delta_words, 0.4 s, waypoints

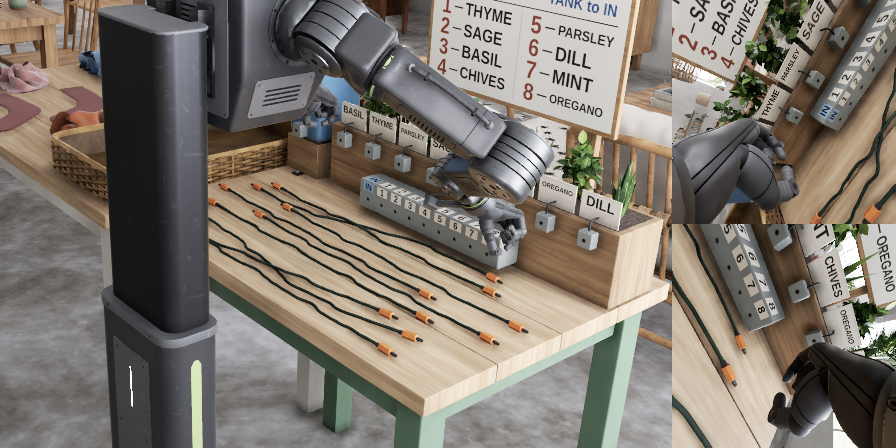R 338 728 1585, 31 92 -26, 65 0 76, 8, tips 14 25 90, 15 53 91, 5 37 62, -8 33 56, -18 33 50. L -14 630 1995, -15 96 24, -84 0 -54, 3, tips 15 -28 89, 16 -50 90, 5 -37 61, -8 -34 54, -18 -33 49. Base. Camera 826, 2 39 92, 100 -4 0

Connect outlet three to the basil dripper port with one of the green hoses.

R left 21 down 53 away 33 tipaway 0 open 1t500499500i500501500m500500500r500500500l500499500 L left 69 down 123 away 97 tipaway 5 cw 2 tipleft 3 open 6t500504502i499495502m500500501r500500501l500500501 B500500500
